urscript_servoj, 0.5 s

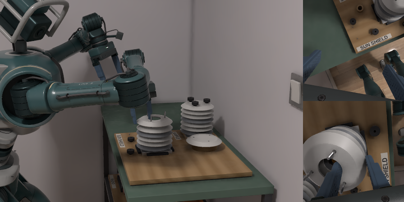R joints 99 33 -86 113 -87 94 -7, 413 -88 130, 14 0 -99, -99 5 -14, 42. L joints 107 43 -67 128 103 -101 48, 345 116 240, 32 -12 -94, -63 -77 -11, 110. Torso joints 323. Base. Camera 77 -1545 582, 24 94 -25, 97 -24 0
servoj([1.7333, 0.5691, -1.4944, 1.9690, -1.5201, 1.6483, -0.1226]) # right
rq_move(157) # right
servoj([1.8691, 0.7423, -1.1773, 2.2378, 1.7975, -1.7543, 0.8404]) # left
rq_move(0) # left
set_torso([0.323])
set_base([0.000, 0.000, 0.0000])

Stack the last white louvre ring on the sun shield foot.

servoj([1.7237, 0.5699, -1.5006, 1.9714, -1.5315, 1.6407, -0.1217]) # right
rq_move(122) # right
